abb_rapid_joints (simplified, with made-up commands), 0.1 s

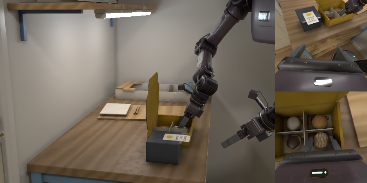R joints 20 35 -65 98 -15 -80 -66, 435 -155 27, 41 -30 -86, -59 -81 0, 56. L joints 13 65 -46 98 -32 12 -147, 445 206 98, 32 -69 -65, -91 -41 -2, 110. Torso joints 905. Base. Camera 1147 1045 509, -38 -89 -23, -92 40 0
T_ROB_R: MoveAbsJ [19.7,35.1,-64.7,98.3,-14.8,-79.6,-65.8], v10, fine, tool0;
T_ROB_R: g_MoveTo 56.1;
T_ROB_L: MoveAbsJ [12.5,65.2,-45.8,98.3,-32.2,12.1,-147.1], v10, fine, tool0;
T_ROB_L: g_MoveTo 110.0;
Set_torso [904.9];
Set_base [0.0,0.0,0.0];

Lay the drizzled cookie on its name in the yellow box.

T_ROB_R: MoveAbsJ [20.1,35.0,-65.4,97.4,-14.5,-79.0,-65.6], v50, fine, tool0;
T_ROB_R: g_MoveTo 71.4;
